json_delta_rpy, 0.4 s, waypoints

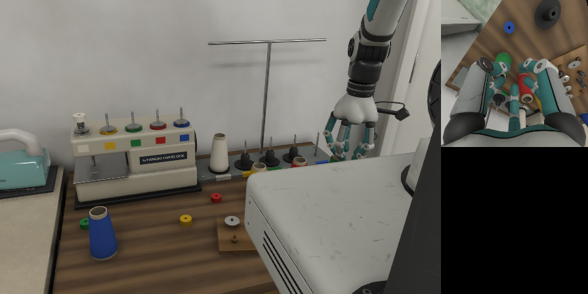R 512 -189 136, 1 0 -100, 11 99 0, 36, tips 0 -26 146, 24 -8 147, 15 21 146, -15 21 147, -25 -8 147. Base. Camera -156 340 524, 86 -26 -44, -28 -96 2

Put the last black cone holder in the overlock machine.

{"arm": {"position": {"x": -124.6, "y": -18.3, "z": -35.4}, "rotation": {"roll": -0.1, "pitch": 0.4, "yaw": 0.0}, "thumb": {"thumb_x": 0.0, "thumb_y": -0.1, "thumb_z": 0.0}, "index": {"index_x": -0.1, "index_y": 0.1, "index_z": 0.0}, "middle": {"middle_x": -0.3, "middle_y": 0.6, "middle_z": 0.2}, "ring": {"ring_x": 0.1, "ring_y": -0.1, "ring_z": -0.4}, "little": {"little_x": -0.4, "little_y": 0.5, "little_z": -0.5}}, "base": {"forward": 0.1, "left": 0.0, "turn_left": 0.0}}
